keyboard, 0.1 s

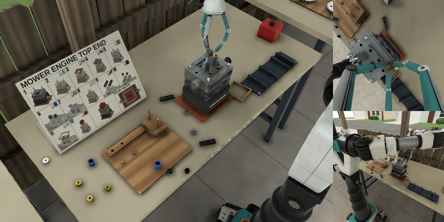R 171 810 945, 2 97 -24, 48 21 85, 29, tips 0 -20 200, 18 10 200, -18 11 200. Base. Camera 1024, 0 79 62, 100 0 0

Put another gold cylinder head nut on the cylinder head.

> r16
